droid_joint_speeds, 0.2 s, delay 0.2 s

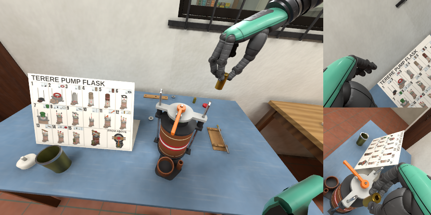R joints 140 82 -88 109 132 -92 -29, 391 -278 370, -1 2 -100, 35 94 2, 10, tips 15 33 124, 24 57 126, 6 59 125, -10 43 56, -22 42 51. L joints 76 75 0 100 106 -96 -7, 431 371 471, 30 -21 -93, -76 54 -36, 96, tips 15 12 123, 21 -106 124, 4 -106 125, -13 -107 122, -28 -104 102. Torso joints 162. Base. Head -19 27. Camera 189 -29 472, 71 -29 -64, -31 -95 7

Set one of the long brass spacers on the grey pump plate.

[-0.01, 0.00, 0.00, 0.03, -0.01, 0.02, 0.02, 1.00, 0.000, 0.000, 0.000, 0.000, 0.000, 0.000, 0.000, 0.000, 0.000, 0.000, 0.000, 0.000, 0.000, 0.000, 0.000, -0.04, 0.01, 0.04, -0.01, 0.01, 0.00, -0.02, 0.00, 0.000, 0.000, 0.000, 0.000, 0.000, 0.000, 0.000, 0.000, 0.000, 0.000, 0.000, 0.000, 0.000, 0.000, 0.000, 0.000, 0.000, 0.000, 0.00, 0.00, 0.00]
